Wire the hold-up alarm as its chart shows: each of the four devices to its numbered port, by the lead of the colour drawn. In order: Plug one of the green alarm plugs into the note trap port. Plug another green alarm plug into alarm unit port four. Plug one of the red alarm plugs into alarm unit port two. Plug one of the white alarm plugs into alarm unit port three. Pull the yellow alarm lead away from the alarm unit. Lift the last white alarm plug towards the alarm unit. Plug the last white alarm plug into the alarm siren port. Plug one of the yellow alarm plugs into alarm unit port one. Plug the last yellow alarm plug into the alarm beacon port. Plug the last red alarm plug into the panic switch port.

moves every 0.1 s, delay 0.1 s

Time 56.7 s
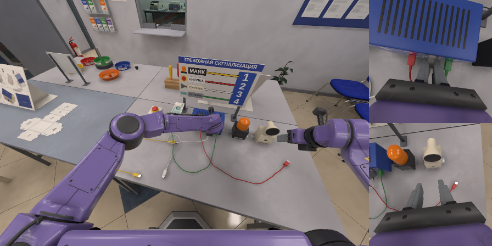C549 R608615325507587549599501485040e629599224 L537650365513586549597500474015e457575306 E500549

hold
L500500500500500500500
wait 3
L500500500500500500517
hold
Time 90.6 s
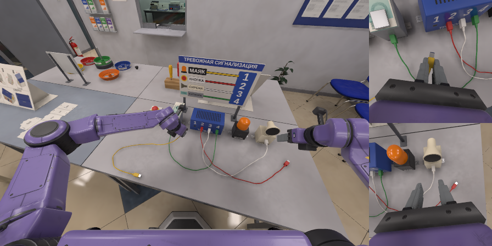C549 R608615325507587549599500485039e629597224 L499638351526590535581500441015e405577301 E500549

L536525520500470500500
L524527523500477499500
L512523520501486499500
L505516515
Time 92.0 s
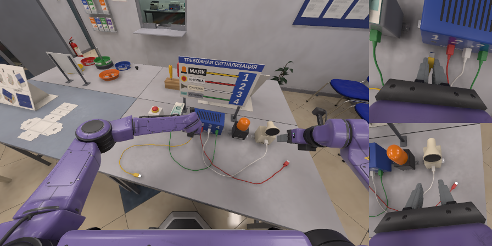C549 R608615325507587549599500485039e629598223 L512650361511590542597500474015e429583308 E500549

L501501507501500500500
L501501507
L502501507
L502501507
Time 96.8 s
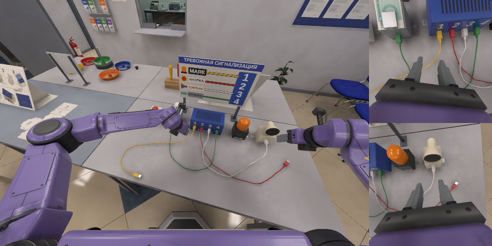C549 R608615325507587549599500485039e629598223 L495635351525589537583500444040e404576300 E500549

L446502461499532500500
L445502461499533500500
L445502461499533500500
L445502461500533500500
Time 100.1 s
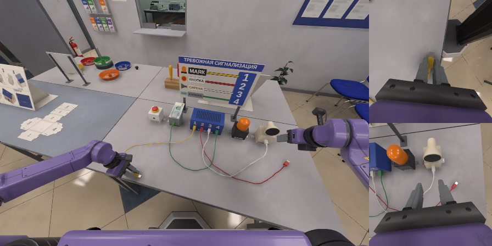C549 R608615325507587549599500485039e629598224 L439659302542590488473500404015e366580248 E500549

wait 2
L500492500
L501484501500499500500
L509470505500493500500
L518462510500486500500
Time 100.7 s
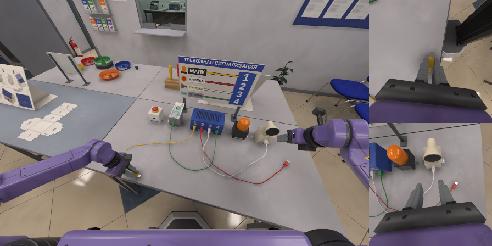C549 R608615325507587549599500485039e629598223 L439657302542590489474500404015e366579247 E500549

L526461515500478500500
L530468519500472499500
L531475521500468499500
Re500500500 L531480523500467499500e504499521
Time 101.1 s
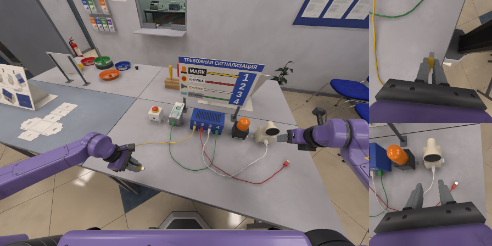C549 R608615325507587549599500485039e629598224 L447644306543590498496500400015e366578249 E500549

L532482524501467499500
L533484524501467499500
L534484524501467500500
L535484523500467500500
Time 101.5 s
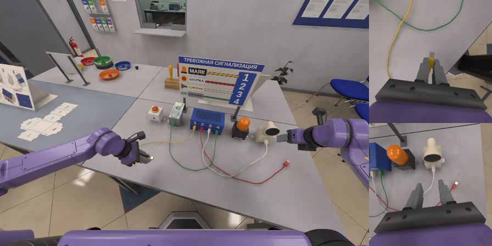C549 R608615325507587549599500485039e629597224 L459637315540590517539500408015e369577261 E500549

L534483519500470500500
L532484515500474499500
L527487510501483499500
L520490507
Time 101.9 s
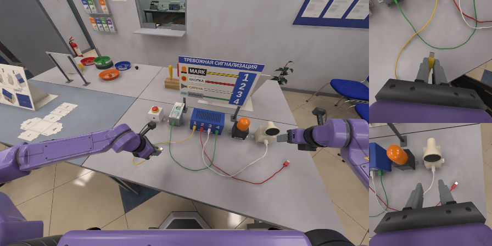C549 R608615325507587549599500485039e629597223 L469633321533590528565500424015e374574272 E500549

L511494504
L504497502500500500500
hold
L500500500
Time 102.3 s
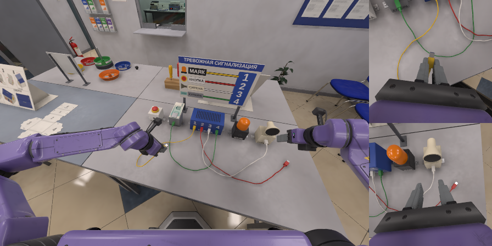C549 R608615325507587549599500485039e629597223 L474630323531590531570500429015e378573278 E500549

hold
hold
B500500496
B500500486
B500500471
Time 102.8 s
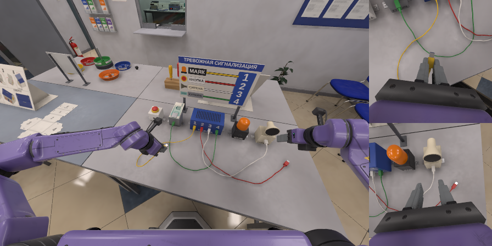C549 R608615325507587549599500485039e629597223 L475630323531590531570500429015e378573278 E500549

R502500499 L501500500 B500500456
B500500444
B500500435
R501500499 L501500500 B500500429
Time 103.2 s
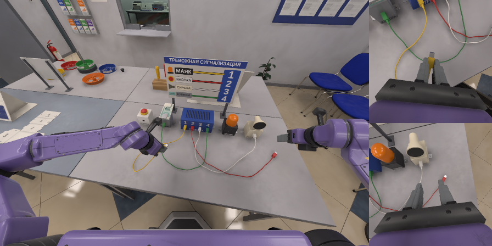C549 R609615325507587549599500485039e629598223 L475630323532590531570500429015e379573278 E500549

B500500425
R500500499 B500500425
R500500499 B500500429
B500500436
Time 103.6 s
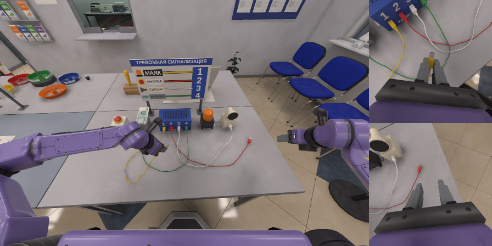C549 R609615325507587549599500485039e629598220 L475630323531590531570500429015e380573282 E500549

B500500446
B500500459
B500500473
R498500501 B500500488
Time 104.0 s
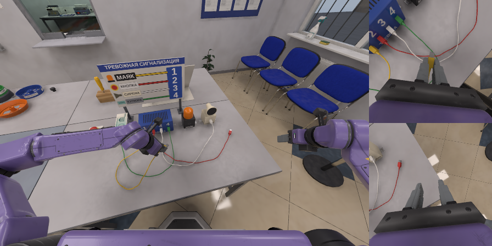C549 R609615324507587549599500485039e629598222 L475630323531590531570500429015e379573280 E500549

R498500502 L498500499
hold
hold
hold
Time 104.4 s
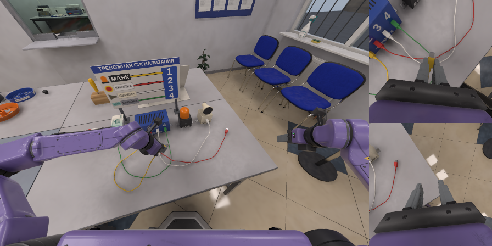C549 R608615325507587549599500485039e629598223 L475630323531590531570500429015e378573278 E500549

hold
L505501504500497500500
L512502510500493500500
L525505522500485500500
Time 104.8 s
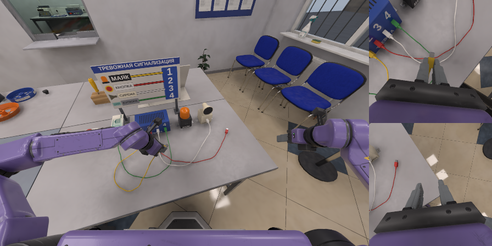C549 R608615325507587549599500485039e629598224 L475630323531590531571500429015e379573279 E500549

L536507532500478500500
L543508537500472500500
L543508537501469500500
L541507536501468500500
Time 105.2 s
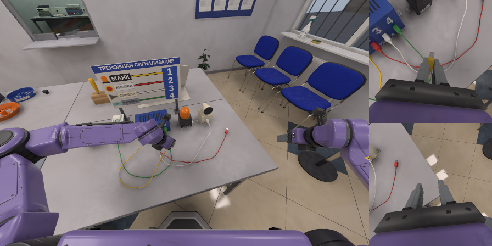C549 R608615325507587549599500485039e629597223 L485632332523590536584500447015e391573292 E500549

L539508535501468500500
L537510536501468500500
L535514538501468500500
L529520542501468500500
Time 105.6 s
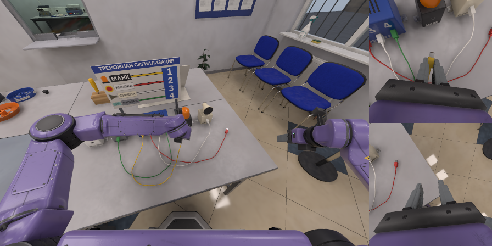C549 R608615325507587549599500485039e629597224 L499636345508590542598500482015e413573304 E500549

L522526544501470500500
L511528540501475499500
L502527533501482499500
L497521523501490499500
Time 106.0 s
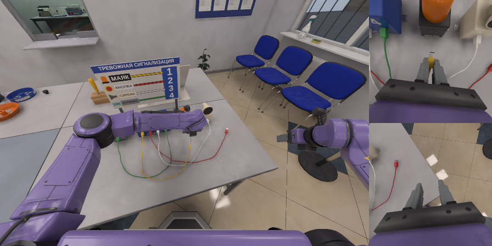C549 R608615325507587549599500485039e629597223 L507644359492590542599501517015e433578308 E500549

L496514514501496500500
L497507508
hold
hold
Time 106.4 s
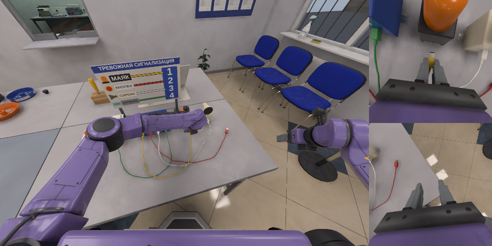C549 R608615325507587549599500485039e629598223 L506649365489590542597500526015e438582308 E500549

hold
hold
L499500502
L498500504500499500500
L498501506
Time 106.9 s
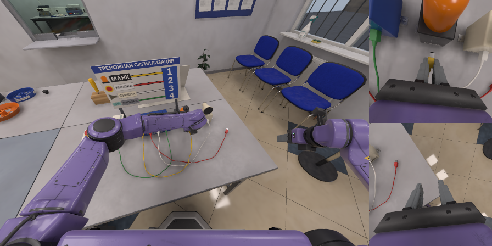C549 R608615325507587549599500485039e629598223 L506650366489590543597500525015e438582308 E500549

L498501507
L498501507
L497500507
L497500507
